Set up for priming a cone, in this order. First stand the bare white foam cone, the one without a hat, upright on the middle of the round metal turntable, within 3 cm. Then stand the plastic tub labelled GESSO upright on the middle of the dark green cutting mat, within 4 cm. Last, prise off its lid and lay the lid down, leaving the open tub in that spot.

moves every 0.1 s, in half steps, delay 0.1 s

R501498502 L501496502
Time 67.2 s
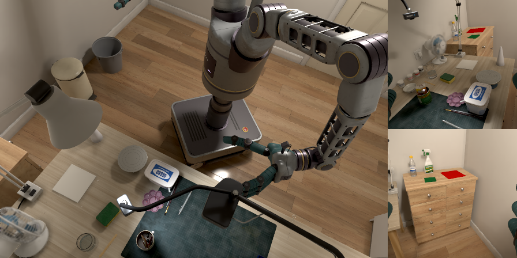C560 R403709575423511437437497577202t500381732i537616735m500616735r463616735e499593646 L558725343401510494495517598202t500620732i537383734m500383734r463383734e624610373

R501502502 L501500502
R501510502e498514501 L501510502e500514500
R504522503e500526500 L502522504e500528500
R504534503e500540500 L504534503e500540500
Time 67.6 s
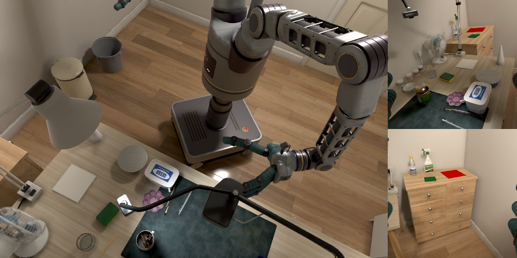C560 R402712575423512437437497577202t500381732i537616735m500616735r463616735e499596646 L558728343401510494496517598202t500620732i537383734m500383734r463383734e624613372

R501542502e496548502 L503542501e501548497
R501552502e491558505 L501552502e502556495
R501548502e493554504 L501546502e500552496
R501540502e498546501 L501538502e499544498
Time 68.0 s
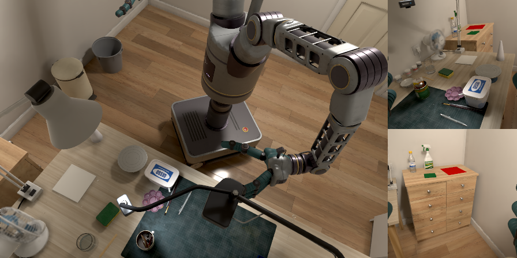C560 R402723575423511437437497577202t500381732i537616735m500616735r463616735e498607647 L558738343401509494496517598202t500620732i537383734m500383734r463383734e624624372

R502536504e500542500 L501536502e500540500
R504536503e500540500 L502536504e500540500
R501538502e498542501 L504536503e500540500
R501536502e499540498 L501534502e498538501
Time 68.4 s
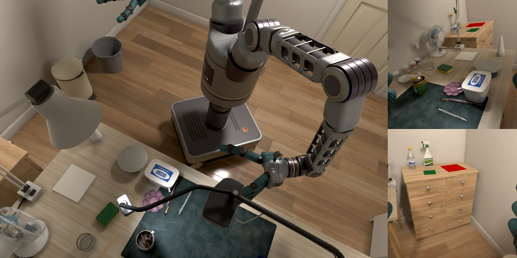C560 R403731575423511437437496577202t500381732i537616735m500616735r463616735e498615647 L559747343401510494495517598202t500620732i537383734m500383734r463383734e624632372

R501538502e499542498 L501536502e498540501
R503540501e498544501 L501540502e499544498
R501536502e500542500 L503538501e500542500
R502536504e500542500 L501536502e500542500
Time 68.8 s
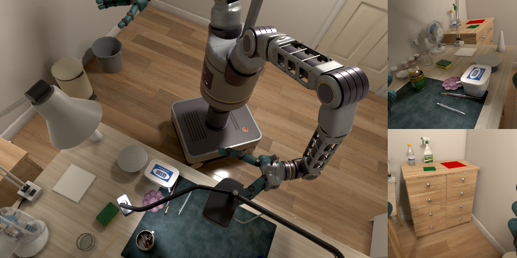C560 R402740575423511437437496577202t500381732i537616735m500616735r463616735e498624647 L558756343401510494495517598202t500620732i537383734m500383734r463383734e624641372

R502538504e499540498 L501536502e498540501
R501540502e498544501 L501538502e500542500
R501538502e500542500 L501536502e500542500
R501532502e503536496 L501530502e499536503
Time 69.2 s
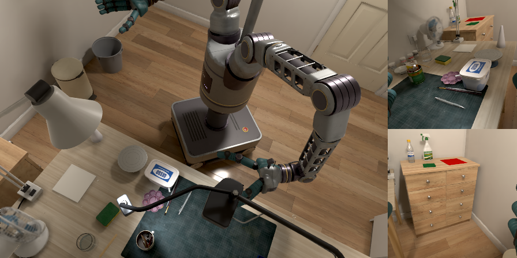C560 R402749575423511437437497577202t500381732i537616735m500616735r463616735e498633647 L558764343401510494495517598202t500620732i537383734m500383734r463383734e624649372

R504520503e506526495 L501520502e497526504
hold
hold
R501498502
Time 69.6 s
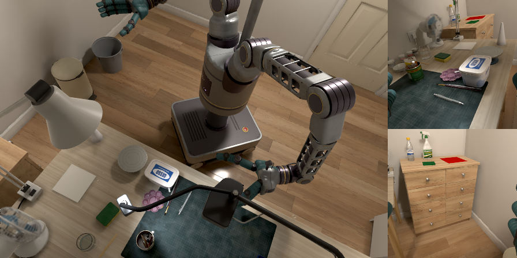C560 R403751575423511437437496577202t500381732i537616735m500616735r463616735e499636646 L558767343401509494495517598202t500620732i537383734m500383734r463383734e623652373

hold
hold
hold
L504498503i500493498r500493498
Li500480491r500480491
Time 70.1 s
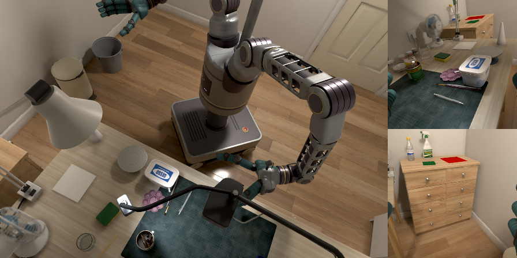C560 R403752575423511437437497577202t500381732i537616735m500616735r463616735e499636646 L558767343401510494495517598202t500620732i537381734m500383734r463381734e624652373

Li500470485r500470485
Li500469482r500469482
Li500475483r500475483
Li500483486r500483486
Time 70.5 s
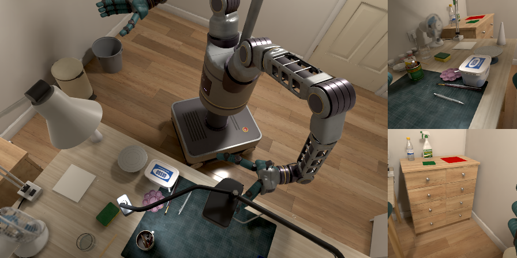C560 R403752575423511437437497577202t500381732i537616735m500616735r463616735e499636646 L559767343401510494495517598202t500619732i537346715m500383734r463346715e624652373

hold
hold
hold
Ri500507497r500507497
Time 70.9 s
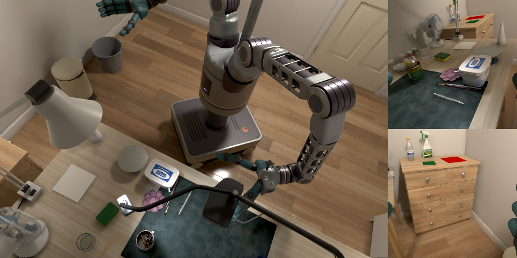C560 R403752575423511437437496577202t500381732i537616735m500616735r463616735e499636646 L559767343401510494495517598202t500619732i537336707m500383734r463336707e624652373

Ri500520491r500520491
Ri500531484r500531484
Ri500539476r500539476
hold
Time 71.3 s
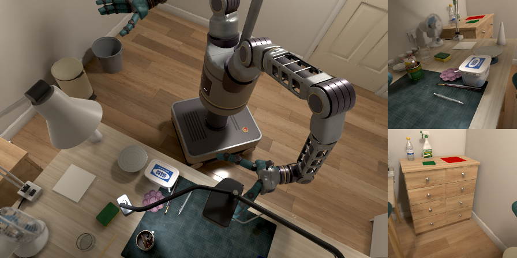C560 R403752575423511437437496577202t500381732i537648719m500616735r463648719e499636646 L559767343401510494495517598202t500619732i537336706m500383734r463336706e624652373

Ri500515488r500515488
Ri500505495r500505495
Ri500502498r500502498
R502498499t500502500m500498500
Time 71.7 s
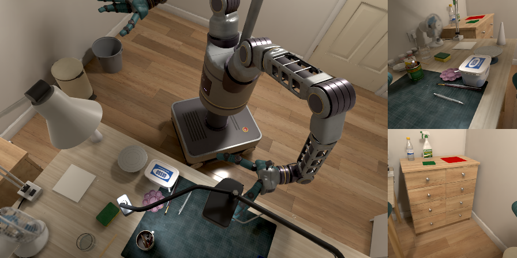C560 R403752575423511437437497577202t500381732i537664707m500616735r463664707e499636646 L559767343401510494495517598202t500619732i537336706m500383734r463336706e624652373

R501504479502498499500t500508500m500493500
R500510457504494498500t500512500m500488500
R499516428504492495500t500511500m500489500
R498520409506490495500t500508499m500489499
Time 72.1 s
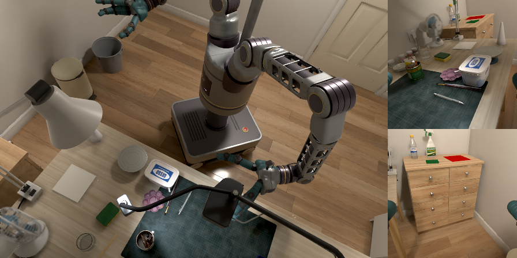C560 R402754566425514435434496575184t500392732i537664706m500604735r463664706e495637644 L559767343401510494495517598202t500619732i537336706m500383734r463336706e624652373

R497522395508488494500t500506499m500489499
R499524394509488491500t500506500m500489500
R499524394509488491500t500507500m500488500
R499524394510488493500t500508500m500487500e458510463
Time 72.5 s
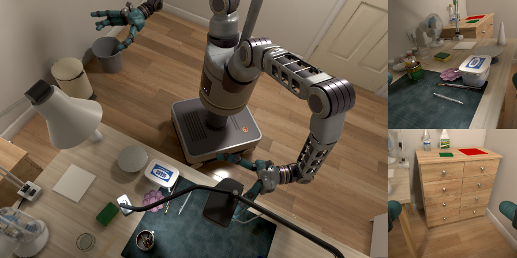C560 R402760543432520430428495569162t500400732i537664706m500590735r463664706e486639637 L558767343401510494495517598202t500619732i537336706m500383734r463336706e624652373

R498524393510488493500t500508500m500488500e457512461 L501496502
R499524394510488493500t500508500m500488500e456510455
R498524393510486493500t500508499m500487500e455510449
R496524394510488493500t500509499m500488500e456510446
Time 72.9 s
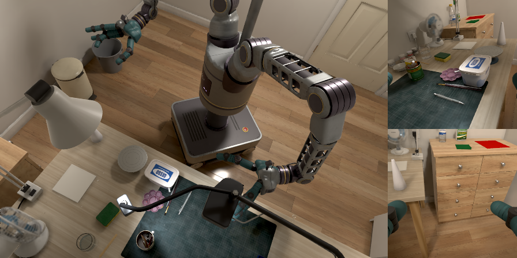C560 R401767519440527425421495561137t500409732i537664706m500574734r463664706e476643629 L558767343401510494495517598202t500619732i537336706m500383734r463336706e624652373

R496524394509488491500t500510500m500488500e456510442
R499522394509488491500t500510500m500488500e457510439
R497524395510488493500t500511500m500488500e457510435
R497524395511488494500t500511500m500488500e458512432
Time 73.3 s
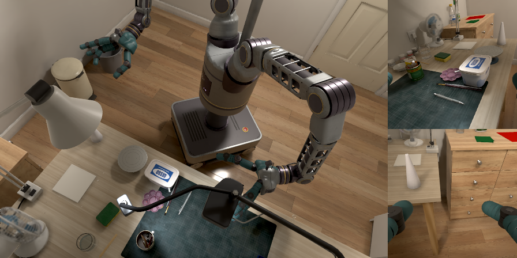C560 R400773496448534422416496554111t500420732i537664706m500560734r463664706e467647616 L558767343401510494495517598202t500619732i537336706m500383734r463336706e623652373

R498524393510488493500t500511500m500490500e459514431
R496522394510488493500t500510500m500495500e461514426
R495522395510488493500t500511500m500497500e464514422
R497522395510490493500t500512500m500498500e467518420
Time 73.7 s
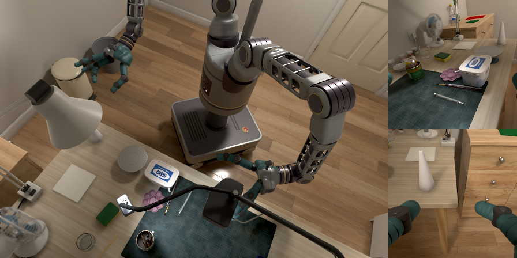C560 R400779472458541419411497545090t500433732i537664706m500551734r463664706e458651602 L558767343401510493495517598202t500619732i537336706m500383734r463336706e624652373

R497524395511490494500t500512500e469520419
R496522396511490494500t500512500e471524418
R493520400509490495500t500501500i500498502m500495500r500498502e474526424
R496518410509490495500t500501500i500501500m500499500r500501500e477526431
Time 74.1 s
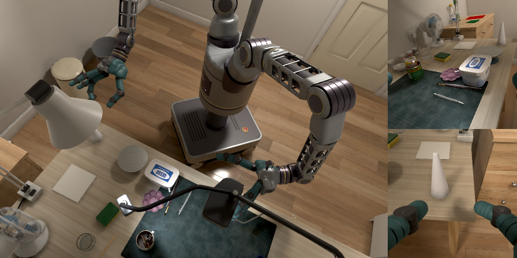C560 R399785449467548419407499537076t500445732i537664707m500549735r463664707e452657587 L558767343401510494495517598202t500619732i537336706m500383734r463336706e624652373

R499512433507494496500t500501500e483522446
R497504456504496498500t500505499i500498502m500497499r500498502e490512460
R498502483t500502500i500499500m500502500r500499500e496506475
Rt500503500e498502488
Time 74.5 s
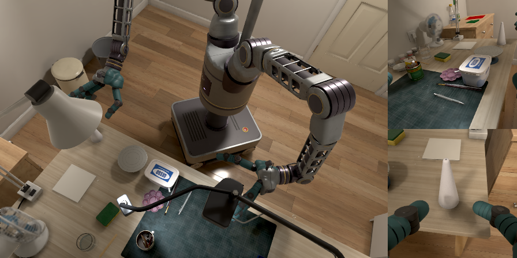C560 R399788438472552419405500532072t500446731i537662709m500547734r463662709e449661580 L558767343401510494495517598202t500619732i537336706m500383734r463336706e624652373

R498496505i500503497r500503497
Ri500504497r500504497
Ri500504496r500504496
Ri500505496r500505496
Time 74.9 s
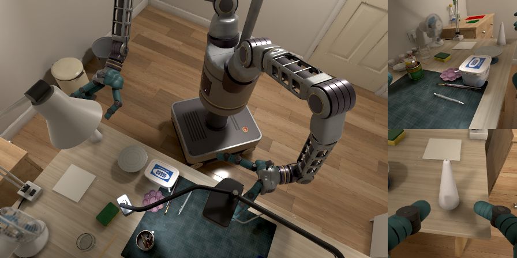C560 R399788438472551419406500533073t500448732i537661709m500549734r463661709e449660579 L559767343401510494495517598202t500619732i537336706m500383734r463336706e624652373

L501496502
R501492506i500502498r500502498
hold
hold
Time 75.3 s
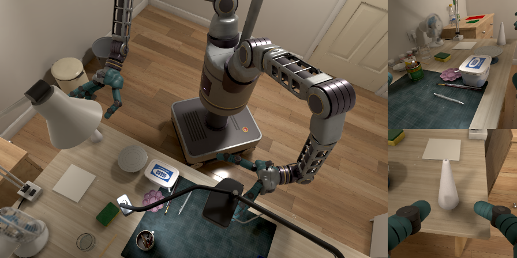C560 R399787439471551419406500533073t500448732i537664707m500549734r463664707e450660580 L558767343401510494495517598202t500619732i537336706m500383734r463336706e624652373

R501498502
hold
R501498497
R501504484
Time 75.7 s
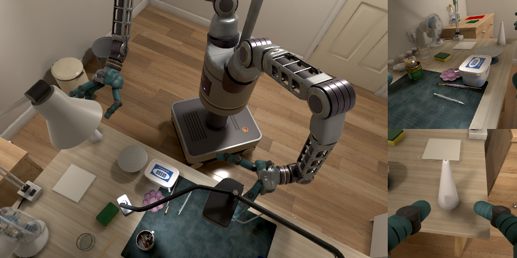C560 R399787438472551419406500533073t500448732i537664706m500549734r463664706e449660580 L558767343401510494495517598202t500619732i537336706m500383734r463336706e624652373

R500512466
R500520453e488524447
R497522447e488528443
R493524452e489530445
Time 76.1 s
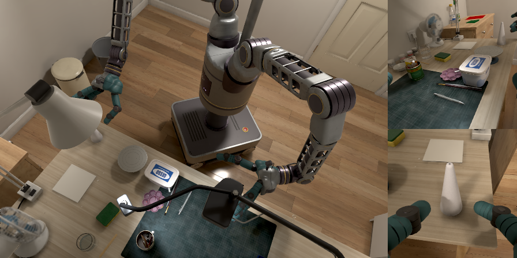C560 R398792429472551419405500533073t500448732i537664706m500549734r463664706e447665571 L558767343401510494495517598202t500619732i537336706m500383734r463336706e624652373

R491522457e492526450
R489522461e493528452 L502496504
R488520464e494528454
R489516470e496522462
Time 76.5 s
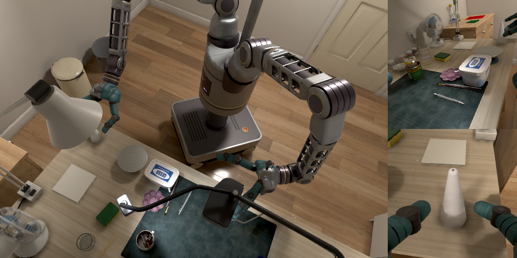C560 R396798420472551419405500532073t500448732i537664706m500549734r463664706e445672563 L558767343401510494495517598202t500619732i537336706m500383734r463336706e624652373

R493510479e497518468
R497504490e499510480
hold
R500496504
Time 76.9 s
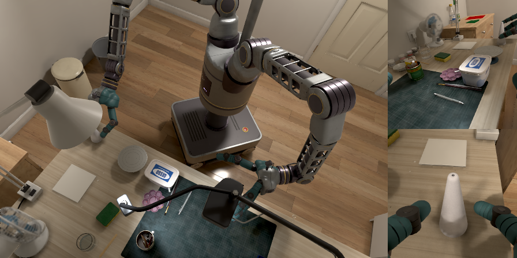C560 R395800416472551419406500533073t500448732i537664706m500549734r463664706e445674560 L558767343401510494495517598202t500619732i537336706m500383734r463336706e624652373

hold
Rt500503500m500497500
Rt500509500m500491500
Rt500512500m500488500
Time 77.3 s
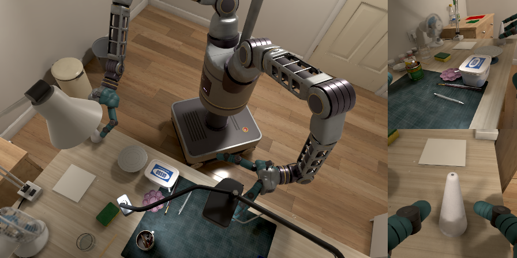C560 R395800416472551419406500533067t500451732i537664706m500546734r463664706e445674560 L558767343401510494495517598202t500619732i537336706m500383734r463336706e624652373

Rt500512500m500488500
Rt500512500m500488500
Rt500512500m500488500
Rt500512500m500488500
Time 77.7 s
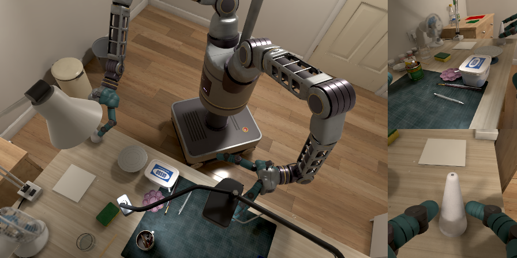C560 R395800416472551419406500533038t500465732i537664706m500531735r463664706e445674560 L558767343401510494495517598202t500619732i537336706m500383734r463336706e624652373

Rt500501500m500499500
Rt500501498i500496504m500495497r500496504
Rt500503497i500490508m500490495r500490508
R503492501t500505498i500490508m500490496r500490508
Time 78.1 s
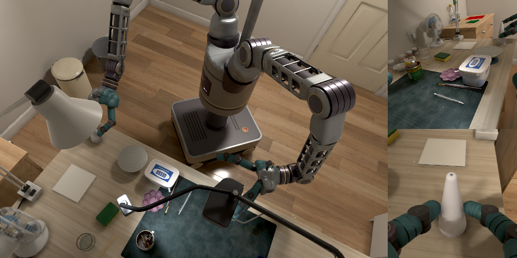C560 R395800416472551419406500533035t500466731i537660710m500529734r463660710e445674560 L558767343401510494495517598202t500619732i537336706m500383734r463336706e624652373

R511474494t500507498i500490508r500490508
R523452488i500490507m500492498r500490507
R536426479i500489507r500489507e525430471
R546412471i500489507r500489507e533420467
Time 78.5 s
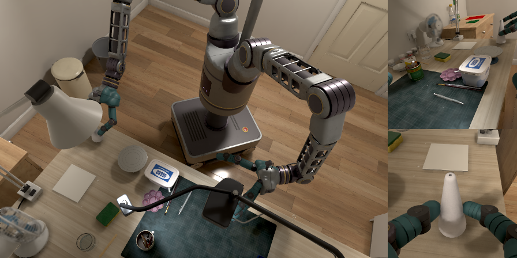C560 R399791414472551419406500533035t500466731i537646720m500529734r463646720e448665557 L558767343401510494495517598202t500619732i537336706m500383734r463336706e624652373

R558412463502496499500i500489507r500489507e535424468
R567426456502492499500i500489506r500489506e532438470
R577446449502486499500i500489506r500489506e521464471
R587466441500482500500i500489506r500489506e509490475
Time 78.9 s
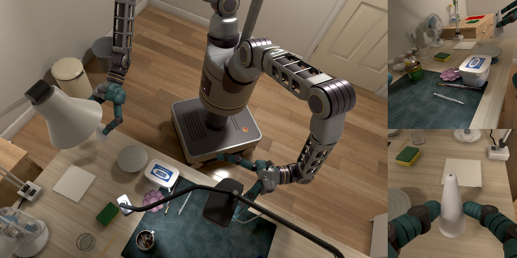C560 R413776405476552418404500529034t500467731i537633728m500529734r463633728e455651551 L558767343401510494495517598202t500619732i537336706m500383734r463336706e624652373

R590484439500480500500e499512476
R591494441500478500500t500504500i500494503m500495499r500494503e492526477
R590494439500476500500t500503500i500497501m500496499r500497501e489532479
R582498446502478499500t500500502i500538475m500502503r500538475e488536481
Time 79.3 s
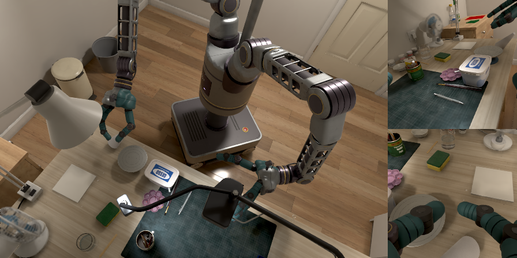C560 R432775391488553416401500514018t500473730i537625732m500519731r463625732e455652545 L558767343401510494495517598202t500619732i537336706m500383734r463336706e624652373

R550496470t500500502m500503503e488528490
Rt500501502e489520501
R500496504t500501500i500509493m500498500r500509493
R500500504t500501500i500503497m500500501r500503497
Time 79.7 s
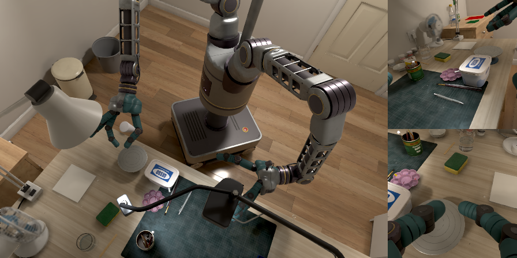C560 R438775387492553416400500509020t500474732i537663707m500522734r463663707e455654543 L558767343401510494495517598202t500619732i537336706m500383734r463336706e624652373

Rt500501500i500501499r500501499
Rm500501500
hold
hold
